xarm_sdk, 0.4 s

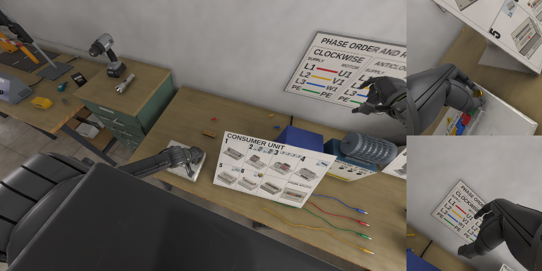R 583 -274 1242, 46 0 -89, 89 0 46, 42, tips 13 2 104, 13 77 105, 5 37 63, -8 34 56, -18 33 50. L 372 156 857, 0 -1 -100, -91 41 0, 6, tips 16 -25 104, 13 -51 105, 5 -38 53, -9 -36 47, -18 -35 42. Base. Head 22 58. Camera 116 25 1552, 49 20 -85, 38 -93 0
right.set_servo_cartesian([583.3, -274.4, 1242.2, 152.3, -0.2, 90.1])
right.set_gripper_position(443)
right.move_thumb(12.9, 2.1, 104.3)
right.move_index(12.8, 76.7, 104.9)
right.move_middle(5.2, 36.8, 62.7)
right.move_ring(-7.9, 33.5, 55.8)
right.move_little(-18.1, 33.0, 50.5)
left.set_servo_cartesian([372.1, 156.4, 857.0, -179.9, -0.2, -114.0])
left.set_gripper_position(66)
left.move_thumb(16.3, -25.4, 104.1)
left.move_index(13.1, -50.8, 104.8)
left.move_middle(5.4, -37.6, 52.8)
left.move_ring(-8.5, -35.8, 47.0)
left.move_little(-18.2, -35.4, 42.4)
base.move(0.0, 0.0, 0.0)
head.move(22.1, 57.9)

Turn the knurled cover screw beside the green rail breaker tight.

right.set_servo_cartesian([583.6, -274.2, 1242.1, 152.3, -0.1, 90.1])
right.set_gripper_position(439)
right.move_thumb(12.9, 2.7, 104.8)
right.move_middle(5.2, 36.8, 62.8)
right.move_ring(-7.9, 33.5, 55.9)
right.move_little(-18.0, 33.0, 50.6)
left.set_servo_cartesian([373.7, 156.9, 857.5, -179.7, -0.2, -114.1])
left.set_gripper_position(70)
left.move_thumb(16.1, -24.2, 104.2)
left.move_index(13.1, -52.0, 104.9)
left.move_middle(5.3, -37.7, 52.8)
left.move_ring(-8.8, -35.2, 46.9)
left.move_little(-17.8, -35.0, 42.7)
head.move(22.0, 57.9)
